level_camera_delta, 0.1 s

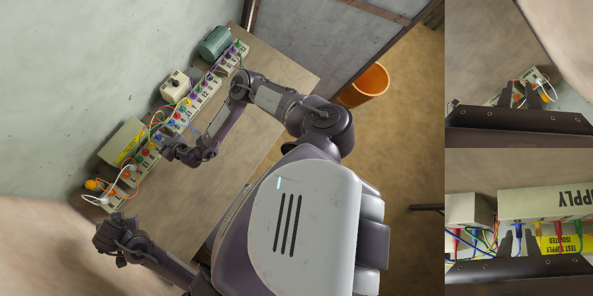R -218 1043 311, -69 51 51, -59 1 -81, 24. L -284 889 -26, -17 98 12, -97 -15 -17, 24. Base. Camera 1939, 4 97 25, 100 -5 0

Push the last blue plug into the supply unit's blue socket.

R519486488499500498500 L500500500 B500500500
